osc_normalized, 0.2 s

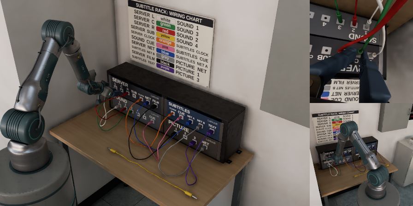R 714 35 178, 84 -7 -54, 18 97 15, 13. Base. Camera -738 -980 1170, 76 40 -52, 46 -89 -1

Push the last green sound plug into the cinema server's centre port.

[0.032, -0.008, -0.001, 0.000, 0.000, 0.000, 0.81, 0.000, 0.000, 0.000]
